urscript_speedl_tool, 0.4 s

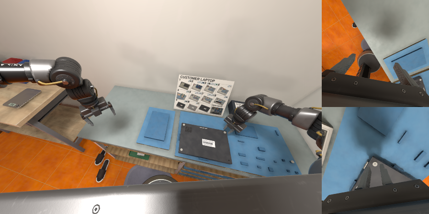R 468 687 348, 0 100 0, 54 0 -84, 26. L -317 495 323, 0 100 0, 82 0 58, 110. Base. Camera 1594, 0 78 63, 100 0 0

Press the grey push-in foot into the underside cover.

speedl(in_tool([-0.001, 0.000, 0.008, 0.00, 0.00, 0.00]), a=5) # right
rq_move(195) # right
speedl(in_tool([0.000, 0.000, 0.000, 0.00, 0.00, 0.00]), a=5) # left
rq_move(0) # left
set_base([0.000, 0.000, 0.000])
